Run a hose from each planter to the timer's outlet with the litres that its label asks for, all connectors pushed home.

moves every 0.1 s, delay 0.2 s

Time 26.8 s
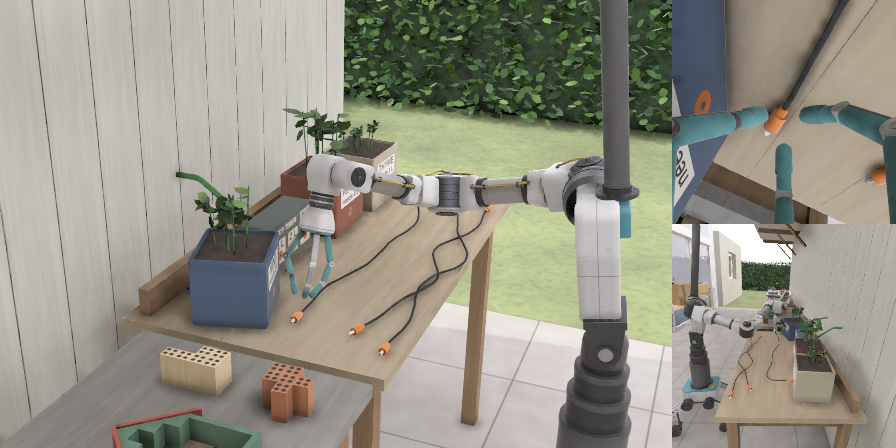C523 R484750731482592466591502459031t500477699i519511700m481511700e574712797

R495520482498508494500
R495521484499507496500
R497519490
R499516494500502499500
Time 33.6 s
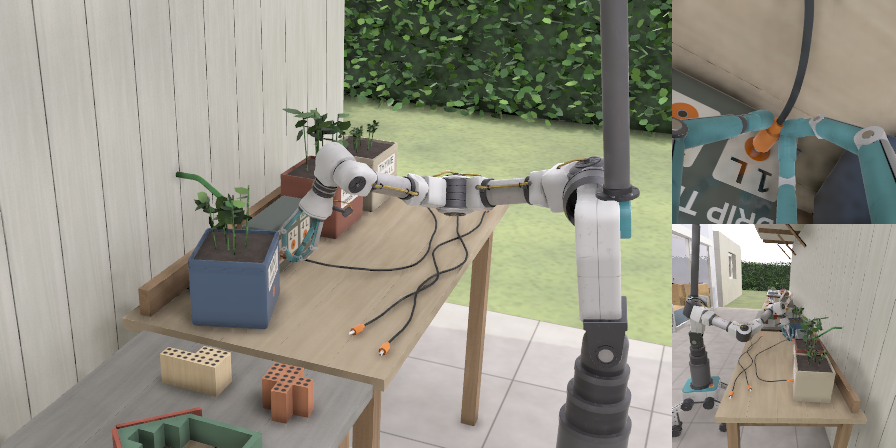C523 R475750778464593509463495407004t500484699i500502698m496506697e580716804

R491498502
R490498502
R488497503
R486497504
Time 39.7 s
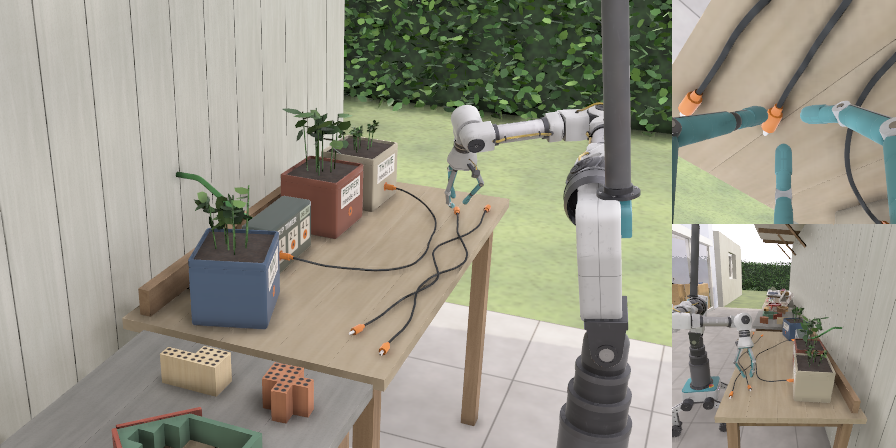C523 R591750881501593537401495514032t500477700i520512700m480511700e682677840

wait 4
R500498498
hold
hold
R500498499
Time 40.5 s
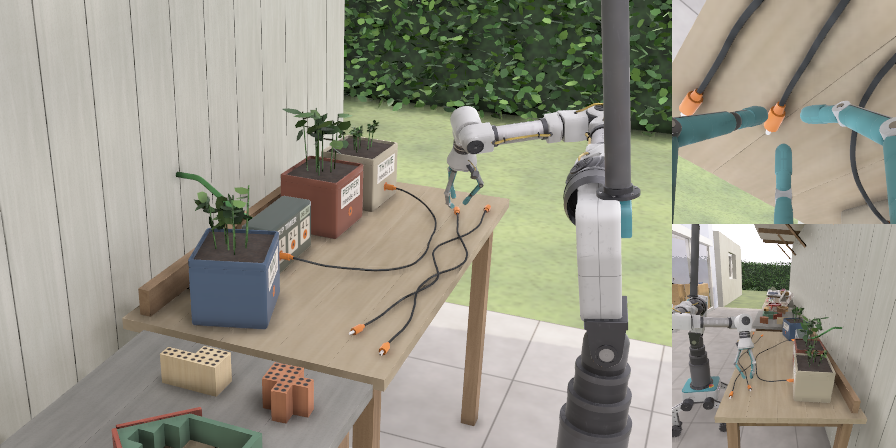C523 R591750882501593538401495515032t500477700i520512700m480511700e682677840

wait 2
R501506505
R502514511500499499500
R502521513
R502522511
R501519507500499500500
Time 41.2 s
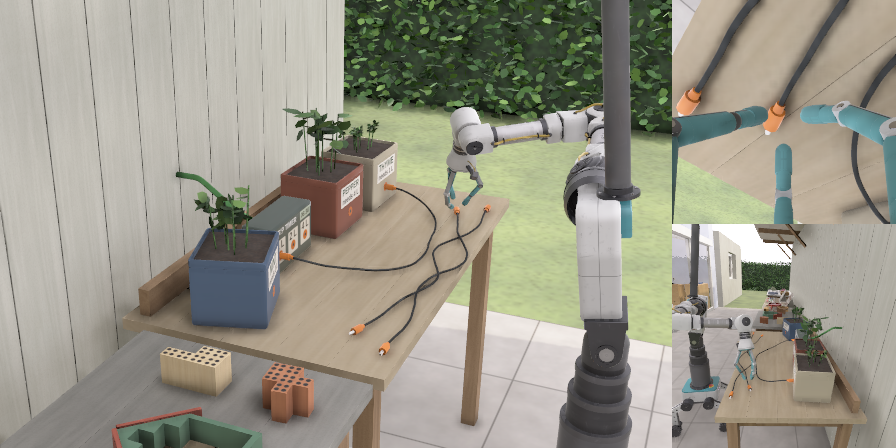C523 R591752883501593538401495515032t500477700i520512700m480511700e681678840

R501514504
R501509501
hold
hold
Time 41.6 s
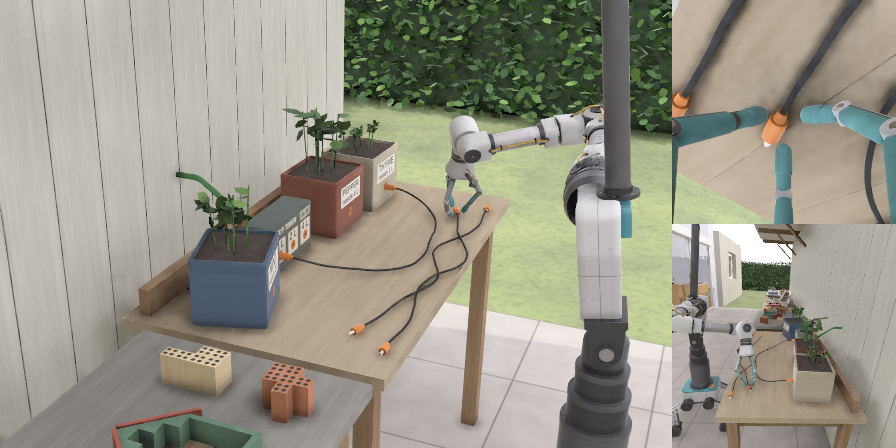C523 R591759887501593537401496514032t500477700i520512700m480511700e680679841

hold
Rt500504500i499499501m503498500
R501500499t500506500i497498501m505497500
R501501499t500506500i497497501m505497500
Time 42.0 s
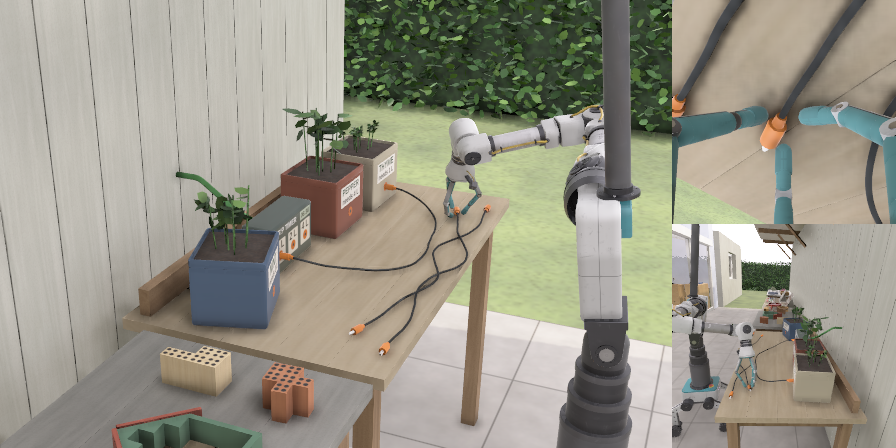C523 R591760887501593537401496514031t500478700i518511699m480511700e680679841

R501501499t500506500i496497500m505497500
R501501499t500501500i496497500m505497500
R501501499i496497500m502499499
R501501499i496497500
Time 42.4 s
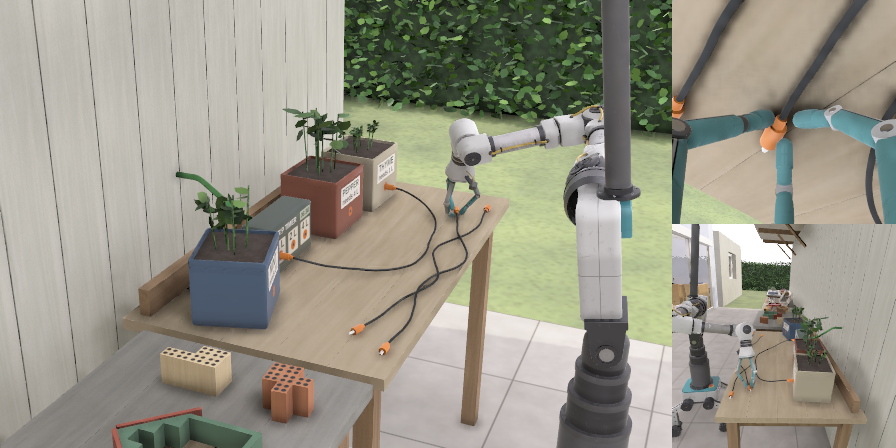C523 R591760887501593537401496514018t500484700i512508699m486509700e680679841

R501501499i497497500
Ri497498501
Ri497498501m500499500
Rt500502499i500499500m501498500
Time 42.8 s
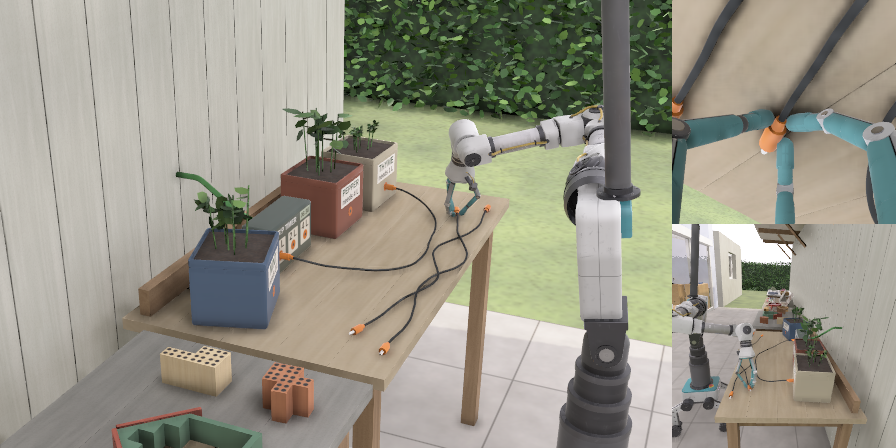C523 R591761887501593537401496514014t500483700i507504699m486509700e680679841

Rt500509497i494496497m509494497
Rt500515495i487491493m516490493
Rt500518494i482488491m520487491
Rt500515495i487489493m510490495
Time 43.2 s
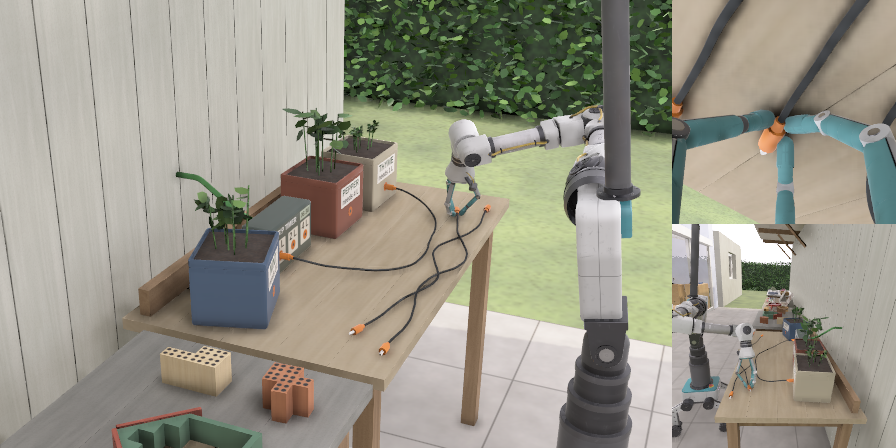C523 R591761887501593537401496514010t500485699i504504699m490508699e680679841

Rt500512496i490492495m508492496
R501492499500498500500
R501480499500495500500
R499465498500490501500
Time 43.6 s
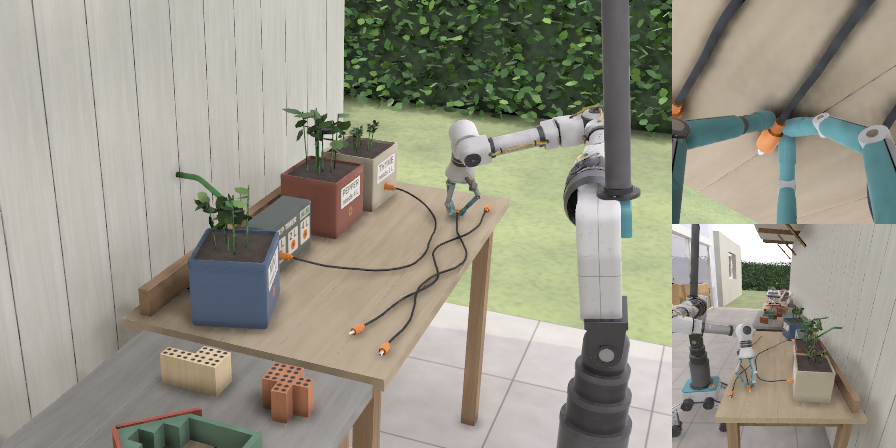C523 R591761887501593537401496514006t500485699i502504698m493507697e680679841

R495452494500485501500e511494496
R487453488500480500500
R477462482501477500500
R468477476501476500500
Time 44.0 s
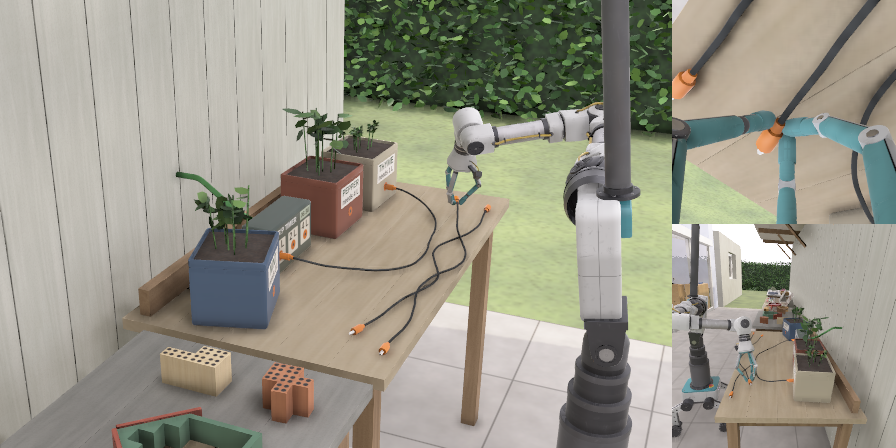C523 R590750886496593537400495502006t500485699i502504698m493507697e682676840

R461489472500476500500
R458495471500475500500
R456498469500475500500
R456498469500475501500
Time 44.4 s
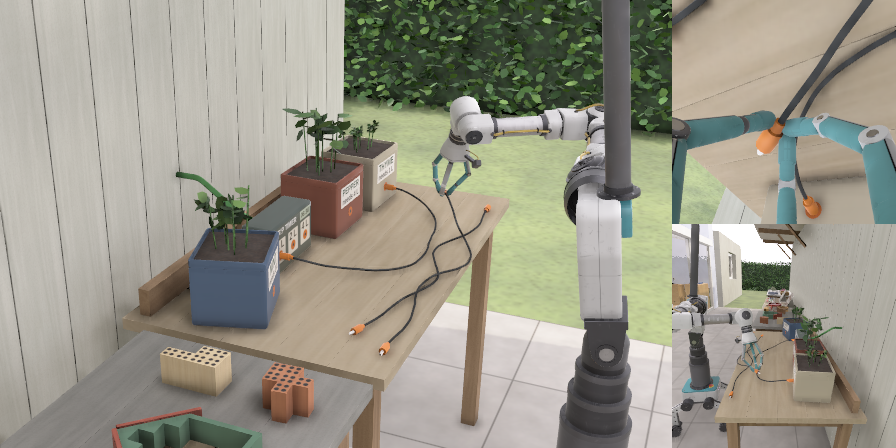C523 R579743878486593535404496474006t500485699i502504698m493507697e681678840

R456498469500475501500
R457499470500475501500
R456499470501475501500
R456499470501475501500
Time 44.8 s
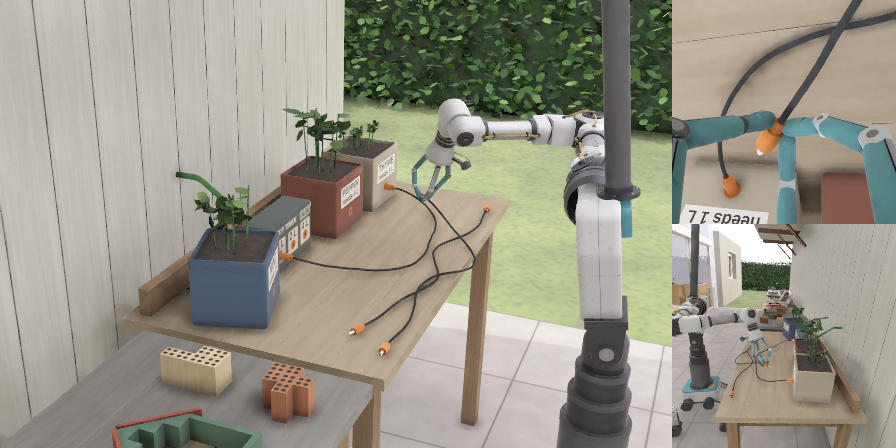C523 R563743868477593529415495447006t500485699i502504698m493507697e673684843

R456499470501475501500
R456500472500475501500
R455502474500475501500
R455505480500476501500
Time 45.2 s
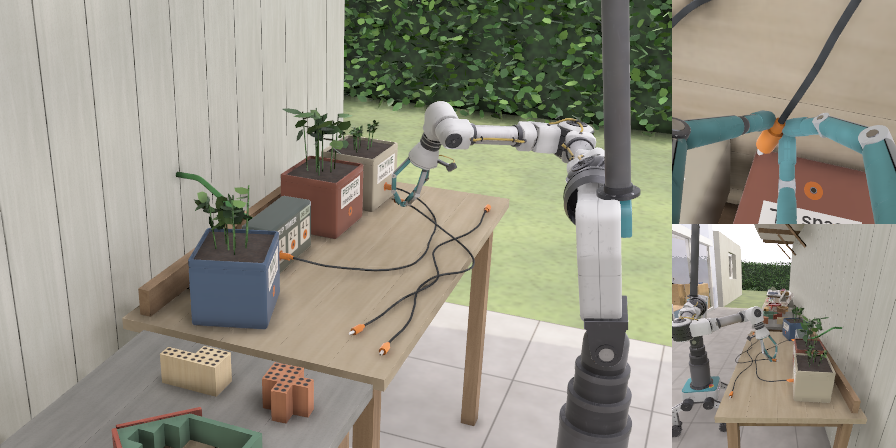C523 R548743858468592522434495425006t500485699i502504698m493507697e663690844

R456510489501477500500
R460514497501481500500
R467516503501485500500
R478513505500490501500
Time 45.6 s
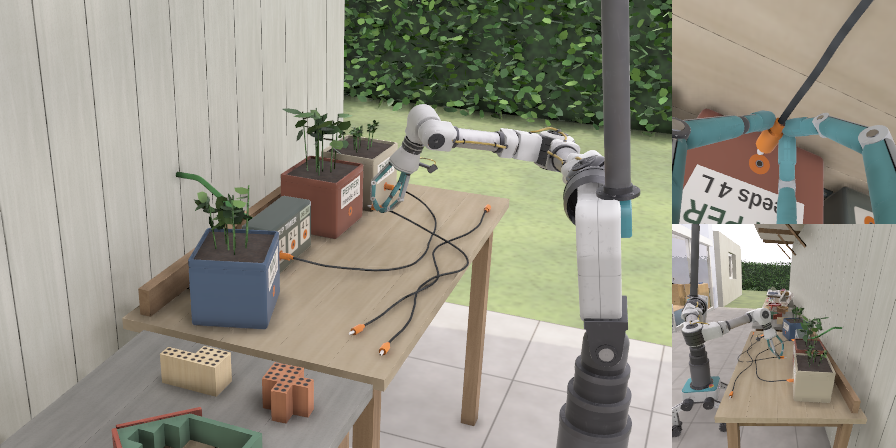C523 R532746852463592513457495410006t500485699i502504698m493507697e650697844

R489507504
hold
hold
R500498499
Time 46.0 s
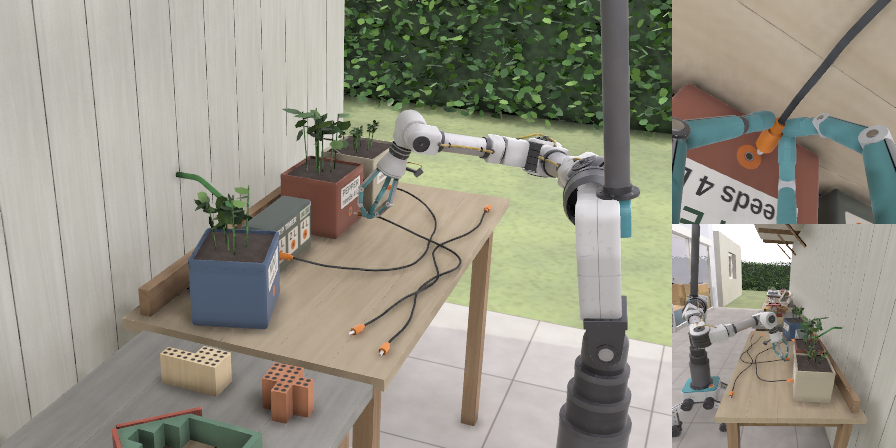C523 R525750853462592508468495405006t500485699i502504698m493507697e643702843

R501498499501500500500
Re499496501
hold
hold
hold
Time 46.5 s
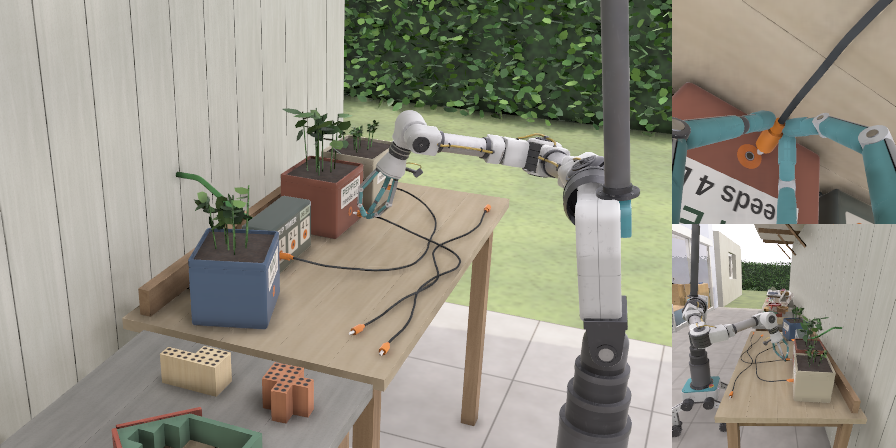C523 R524750853462592509468495405006t500485699i502504698m493507697e643701843

hold
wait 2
R498497499499504499500
R497497499499508499500
R496497499499510498500
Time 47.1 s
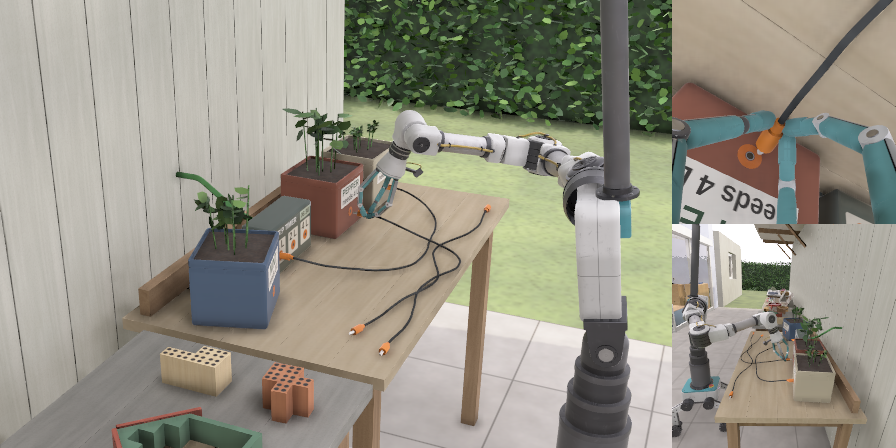C523 R524750853462592509468496405006t500485699i502504698m493507697e643701843

R496497499500509499500
R497497499500506499500
R497498500
R497498500
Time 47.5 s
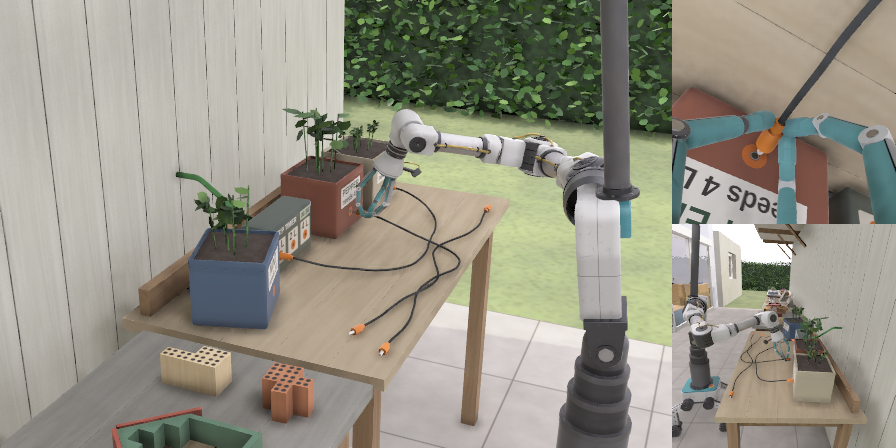C523 R523750853464593511459495409006t500485699i502504698m493507697e639702843

R496498501
R494498502
R493498503
R494498502
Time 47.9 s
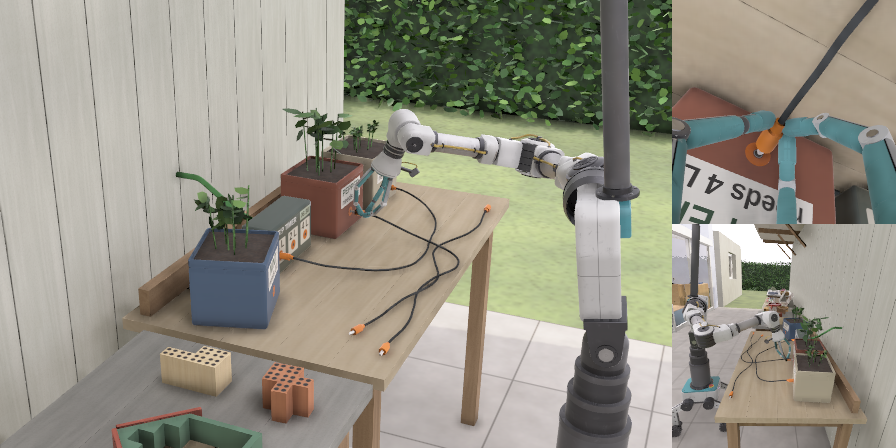C523 R522750854465593512457495410006t500485699i502504698m493507697e637702842

Rt500513496i489491494m509491496
Rt500515495i487490493m511490495
Rt500516494i484489492m513489494
Rt500517494
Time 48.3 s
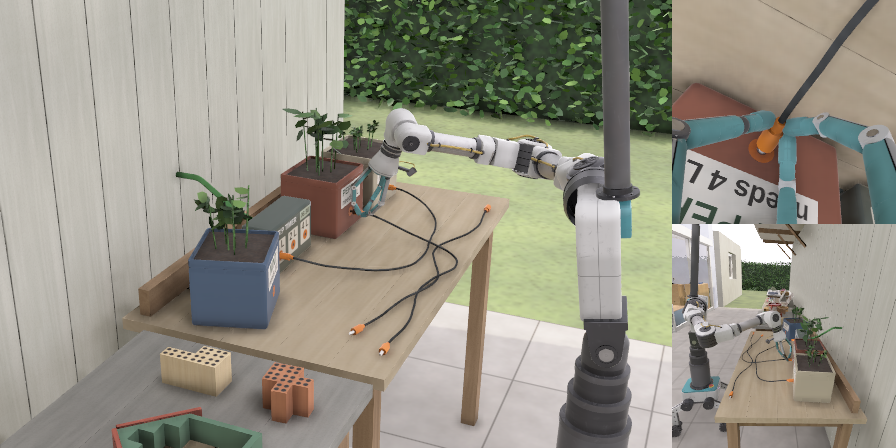C523 R521750855466593512457495410006t500485699i503504698m493507697e635703842

Ri483488491m513488494
R496498499i486488492m509488495
R492499499m510489495
R489498499
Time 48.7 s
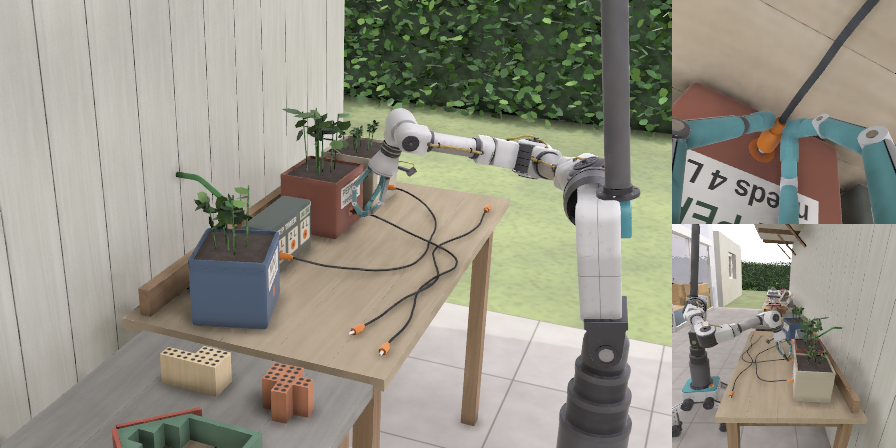C523 R521750855466593512456495410004t500486699i501504698m497507696e635703842

R488498499
R486496500
R484497501
R484497501
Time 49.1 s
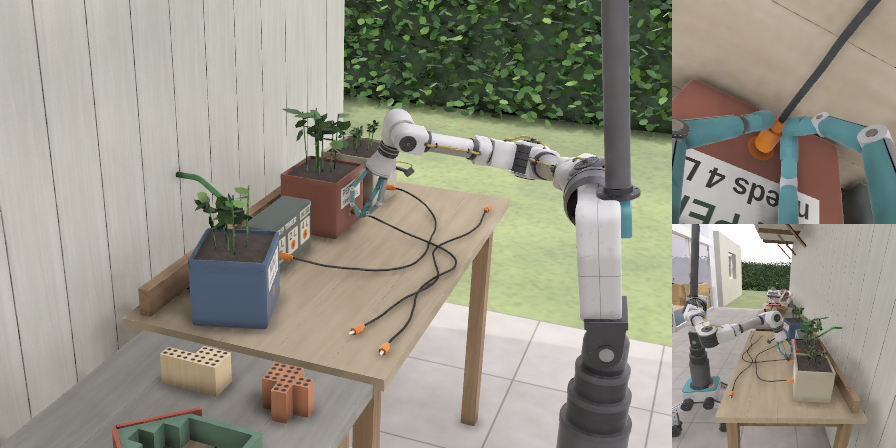C523 R519750855466593512456496410004t500485699i502503698m497507696e633703841

R487497500
hold
hold
hold
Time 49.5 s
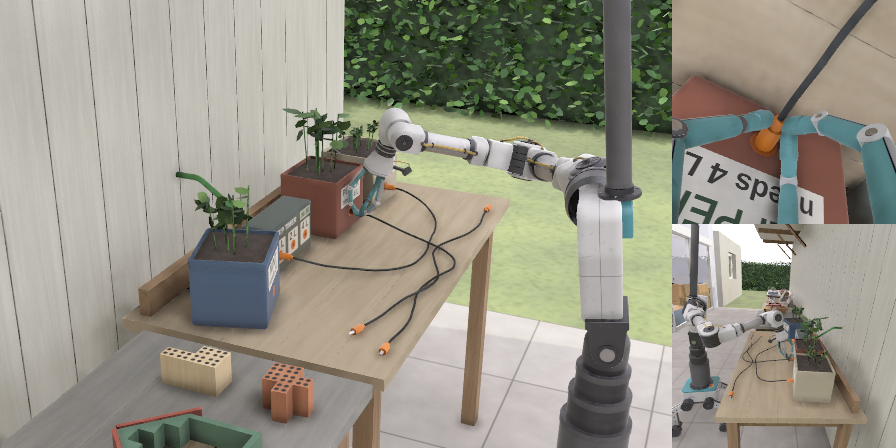C523 R518750855467594512455496411004t500484699i503502698m498506696e630704840

R487497500
R485497499
R484497499
R483497499
hold
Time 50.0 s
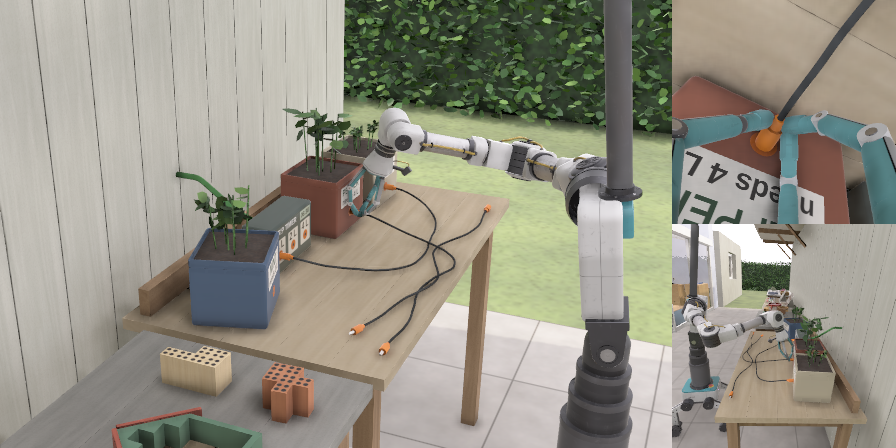C523 R518750855468594512455496411004t500484699i503501698m498506696e630704840

R483497500
hold
hold
R489497499
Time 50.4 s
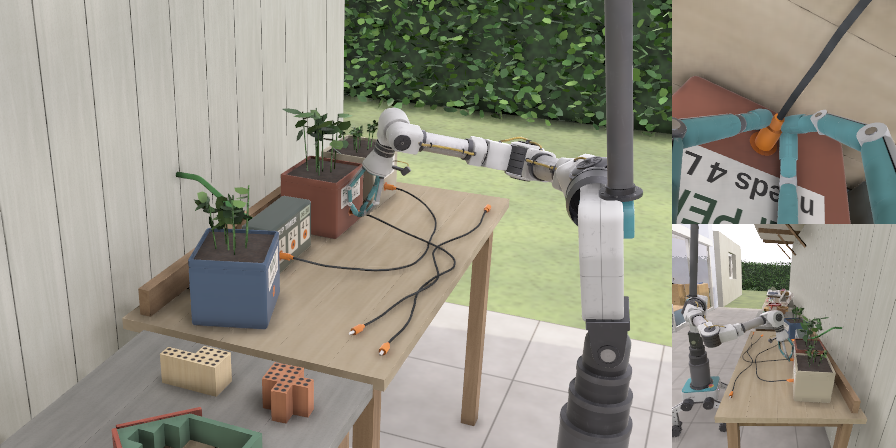C523 R517750855468594513454496411005t500482699i504501698m498506696e629704840

R495498499
R500498498
R503498497
R503498497
hold
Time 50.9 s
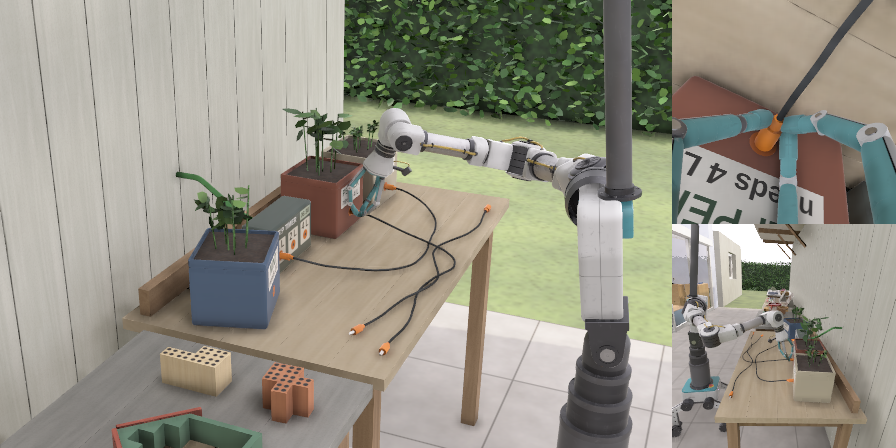C523 R518750855467594513455496411004t500483699i503501698m498506696e631704840

hold
hold
R501498498
R502498499t500513496i491494495m505492497
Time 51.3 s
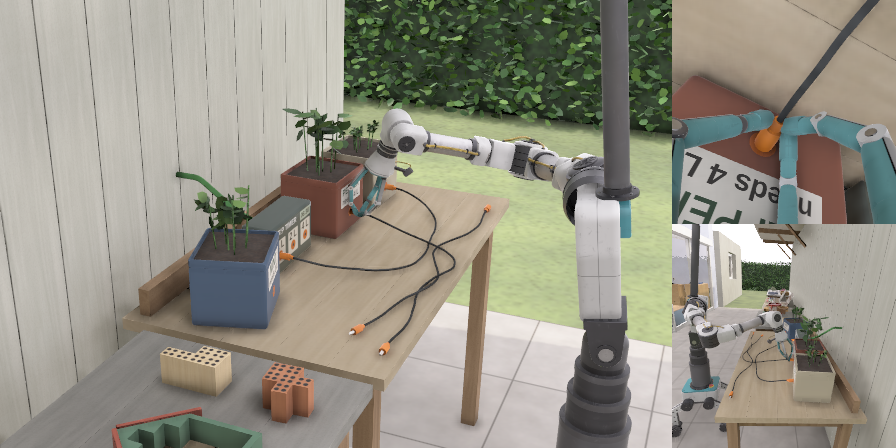C523 R518750855465593512456496410004t500484699i502502698m497506696e633703841

Rt500504499i504502499m495498501
Rt500498500i513507501m488502503
Rt500497501i515507502m489502503
Rt500497501i511505502m490502502
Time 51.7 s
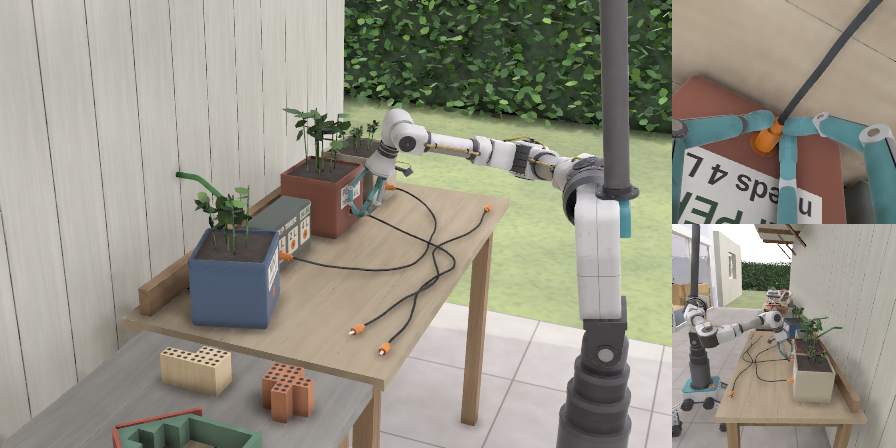C523 R518750855465593512457495410008t500484699i504504697m493507697e633703841

Ri504502501
Ri500500501
R503493498t500496500i502501500m492503501
R508483496m491504501
R513471487500498500500t500498500m491504501
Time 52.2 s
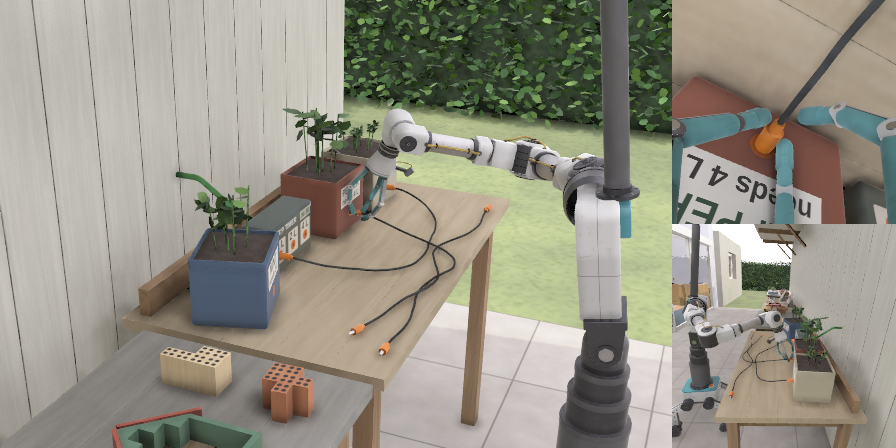C523 R519750855465593512457495410024t500481700i517510700m485509699e634703841

R517463475500495500500m494502501
R517467459500490500500m501499500
R514478447500485500500m504498500
R510490437500481500500m504499499
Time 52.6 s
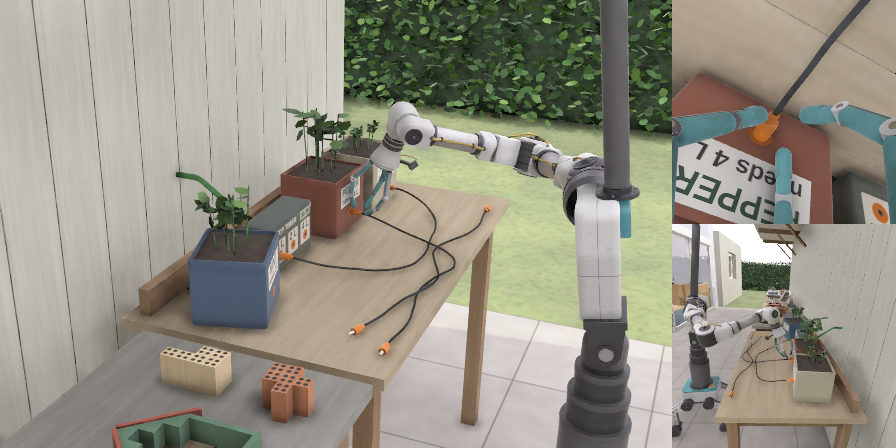C523 R522743852465593511459495409035t500477700i519511700m476513700e636701842

R507498433500480499500
R506500432500480499500
R505501431499479500500e496501499
R504501431499479500500
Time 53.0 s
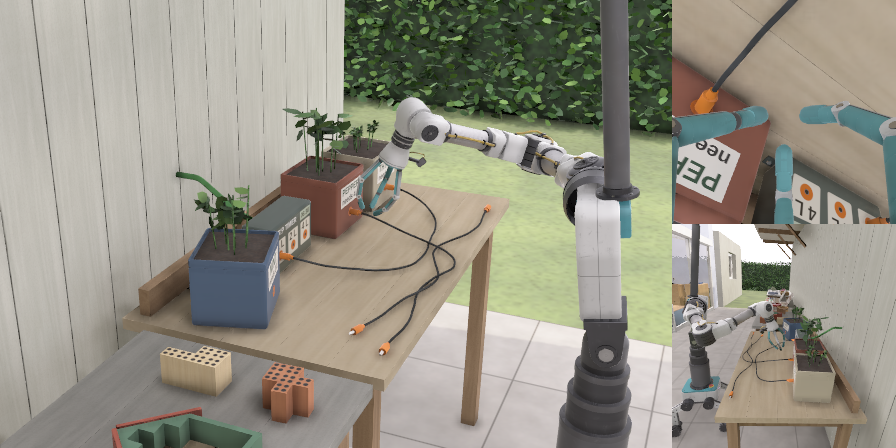C523 R526738833463593505477496403032t500477700i519511700m480512699e639700843

R504501431499479500500
R504501431499479500500
R504502432500479500500
R505502432500479500500
